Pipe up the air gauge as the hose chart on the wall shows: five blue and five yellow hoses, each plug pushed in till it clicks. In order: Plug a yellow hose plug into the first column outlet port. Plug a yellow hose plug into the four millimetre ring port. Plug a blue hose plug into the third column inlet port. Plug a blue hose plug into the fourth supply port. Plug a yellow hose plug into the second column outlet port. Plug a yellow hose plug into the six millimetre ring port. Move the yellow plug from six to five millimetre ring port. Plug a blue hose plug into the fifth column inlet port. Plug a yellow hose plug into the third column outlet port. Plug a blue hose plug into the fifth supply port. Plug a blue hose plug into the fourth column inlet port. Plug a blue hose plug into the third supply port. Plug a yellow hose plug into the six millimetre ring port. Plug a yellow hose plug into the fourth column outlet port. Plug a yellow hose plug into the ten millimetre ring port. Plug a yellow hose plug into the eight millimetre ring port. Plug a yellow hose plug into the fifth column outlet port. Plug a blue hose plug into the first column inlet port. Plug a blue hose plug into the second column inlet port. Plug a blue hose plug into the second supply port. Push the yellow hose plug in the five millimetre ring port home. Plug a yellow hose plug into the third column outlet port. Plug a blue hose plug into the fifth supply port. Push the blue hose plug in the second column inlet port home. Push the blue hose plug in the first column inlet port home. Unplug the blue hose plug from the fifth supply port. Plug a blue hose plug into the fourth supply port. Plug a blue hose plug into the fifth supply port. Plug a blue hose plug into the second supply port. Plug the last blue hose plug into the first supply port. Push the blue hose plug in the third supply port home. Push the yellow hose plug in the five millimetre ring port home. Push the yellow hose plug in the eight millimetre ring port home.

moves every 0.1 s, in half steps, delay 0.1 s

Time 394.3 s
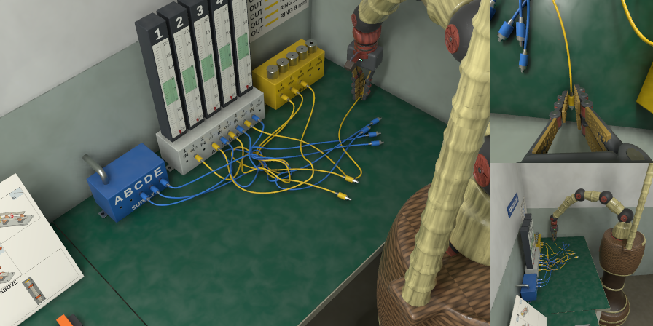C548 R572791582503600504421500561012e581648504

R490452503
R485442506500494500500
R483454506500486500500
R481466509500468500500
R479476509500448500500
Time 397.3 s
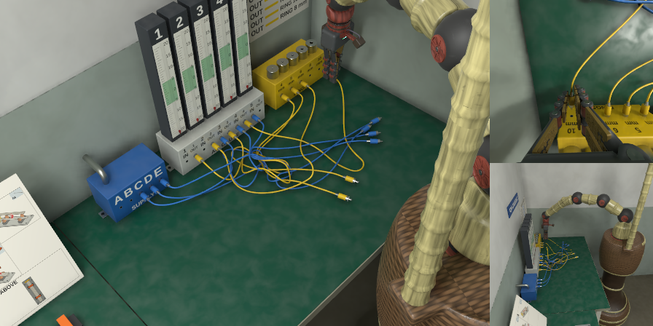C548 R551781595497600504428500431012e573654506

hold
hold
R495496505498498500500
R490496512498496500500
R490496512
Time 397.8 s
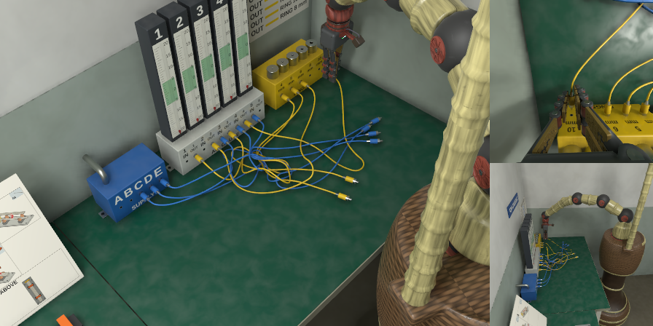C548 R550781596497600503428500430012e573655506

R493496507
R493494509
R491494509
R489496510
R488492512
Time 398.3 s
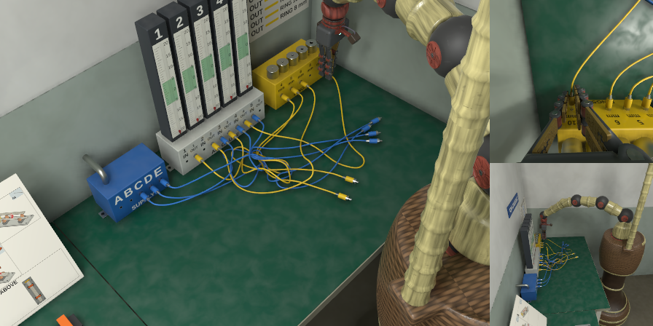C548 R548781599497600502429499430012e571659507

R484492514502500502500
R482490517
R484490516
R489492510
R496492503
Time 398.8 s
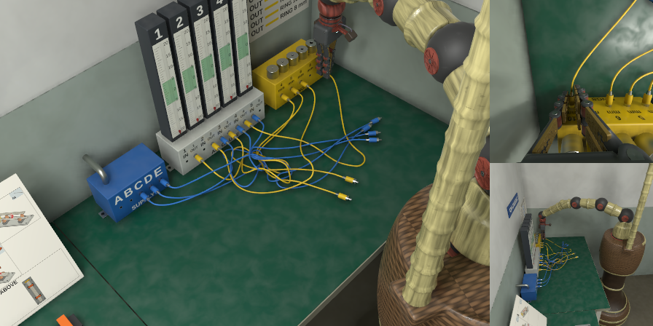C548 R546781601497600501429499430012e570665508

R503496495
R503496494
hold
hold
hold
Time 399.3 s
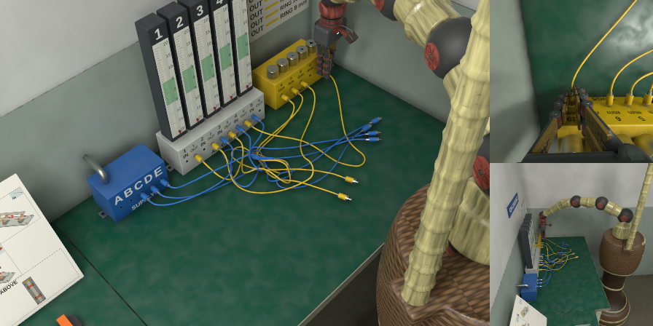C548 R547781601496600503429500430012e571661508

hold
hold
R503494495500500500510
R503494495500500500506
hold
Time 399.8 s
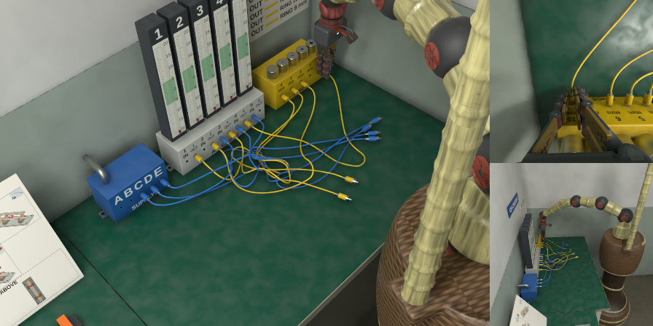C548 R546781601497600503428500430012e571661508

hold
hold
hold
hold
hold
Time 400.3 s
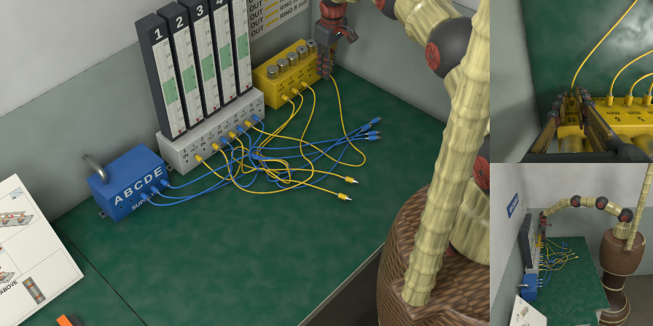C548 R547781600496600503429500430018e571661508

hold
hold
hold
hold
hold
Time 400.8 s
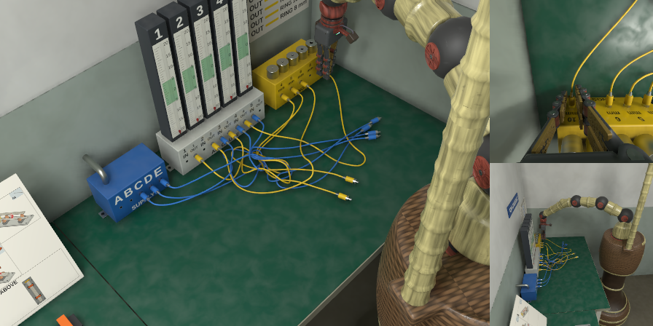C548 R547781600496600503429500430018e571661508

hold
hold
hold
hold
hold
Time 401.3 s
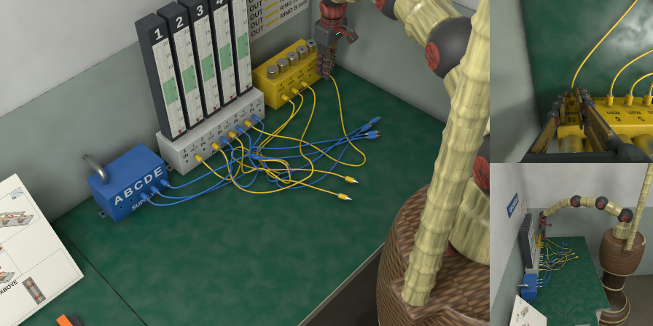C548 R547781600496600503429500430018e571661508

hold
hold
hold
hold
hold
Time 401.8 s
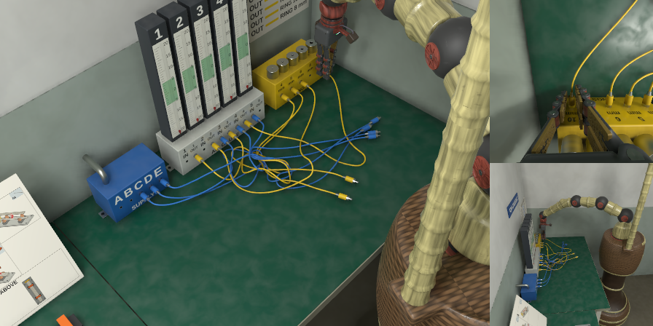C548 R547781600496600503429500430018e571661508

hold
hold
hold
hold
hold
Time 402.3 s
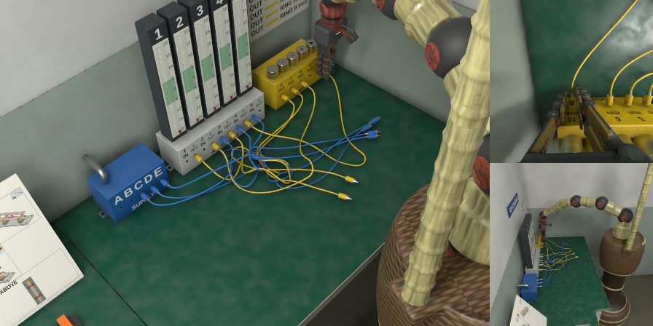C548 R547781600496600503429500430018e571661508

hold
hold
hold
hold
hold
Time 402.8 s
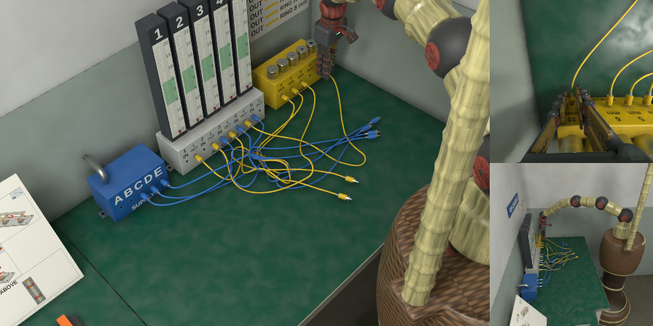C548 R547781600496600503429500430018e571661508

hold
hold
hold
hold
hold
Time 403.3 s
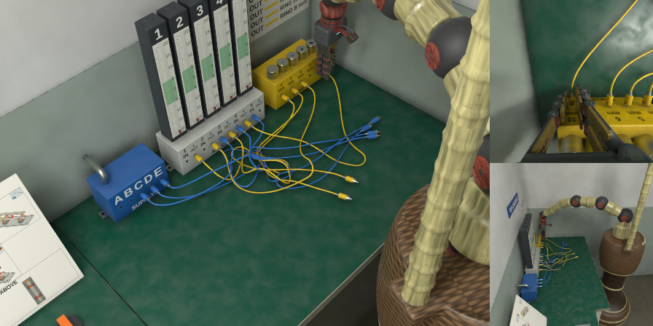C548 R547781600496600503429500430018e571661508

hold
hold
hold
hold
hold
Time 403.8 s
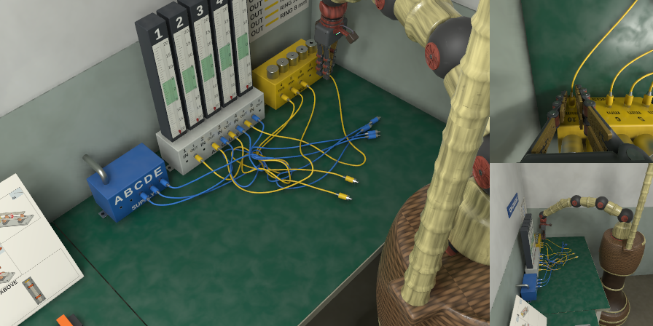C548 R547781600496600503429500430018e571661508

hold
hold
hold
R503468492
R502442486500502500514
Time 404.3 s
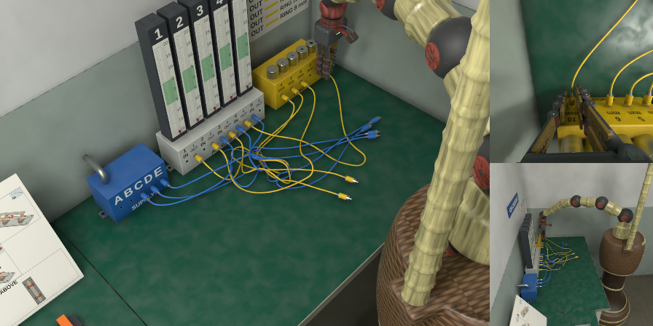C548 R547781600497600503429500430018e571661508

R502430473500512500500
R505442451498524500500
R507456434500538500500
R507472420500550500500
R506488414498558500500
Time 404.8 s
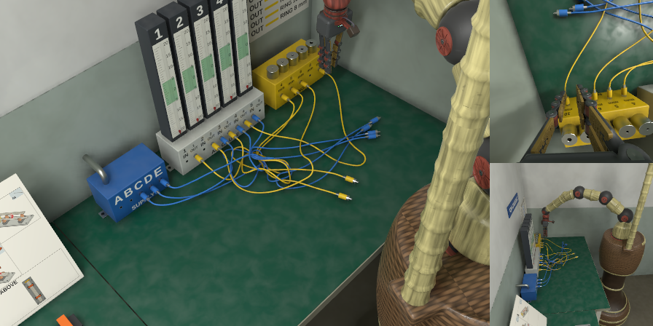C548 R548767589497600505415500448025e571640501

R507492418498562500500
R507496422498562500500
R508496424498564502500
R508498426498566502500
R506496426498566500500
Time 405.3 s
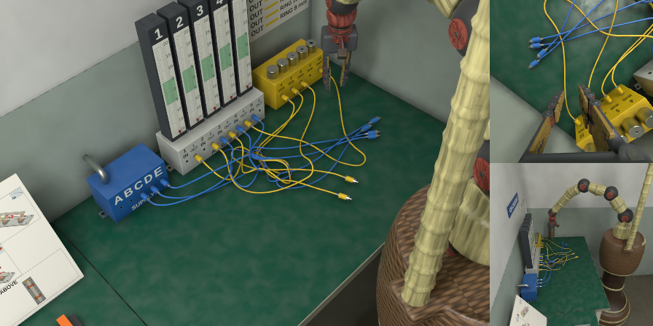C548 R549766567499600506400499504032e571624491

R506496426498566500500
R506496428498566500500
R508498430498566500500
R506498430498566500500
R508498430498568500500
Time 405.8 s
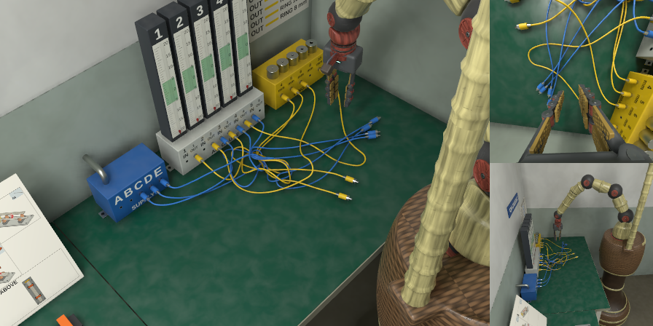C548 R550766548503600505421499562032e570616483

R508496430498568500500
R508496428500566502500
R506496428500566502500
R508498426498566500500
R508498426498564500500
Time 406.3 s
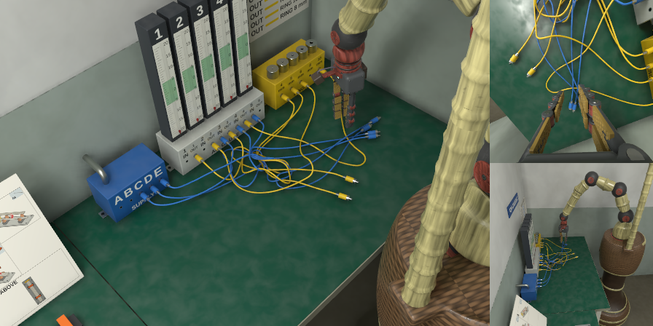C548 R552766529504600503473499596032e569609474

R508498424498564500500
R507498420498564500500
R509500418500560500500
R508506416500556502500
R508516424498548502500
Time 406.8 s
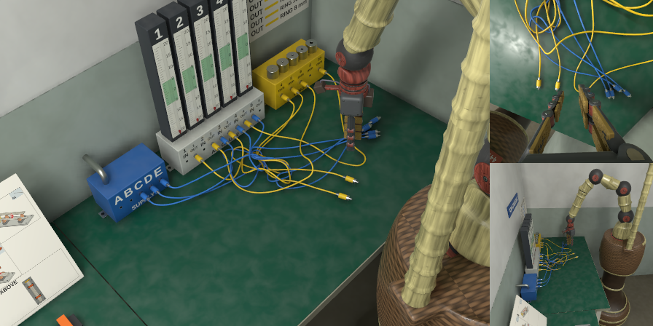C548 R553766508505600500531499595032e569604466

R507526438498538500500
R507536461498522500500
R503540481
R503526494
hold
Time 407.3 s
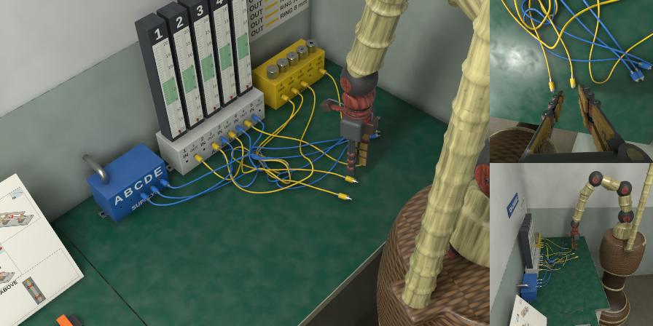C548 R554776496505600498552499585032e566607465

hold
hold
R493514507500498500494
R484536516
R482550519500496500500
